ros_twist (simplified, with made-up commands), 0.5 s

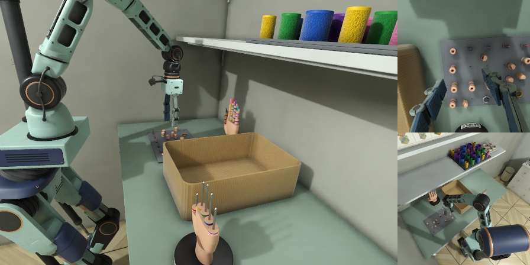R 439 179 180, -1 0 -100, -36 93 0, 70. Base. Camera 377 -792 531, 18 90 -39, 98 -17 6

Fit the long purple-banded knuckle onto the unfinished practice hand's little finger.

twist: {linear: {x: 0.226, y: -0.036, z: -0.135}, angular: {x: 0.00, y: 0.01, z: 0.91}}
gripper: {position: 0.031}
cmd_vel: {linear: {x: 0.000, y: 0.000}, angular: {z: 0.000}}
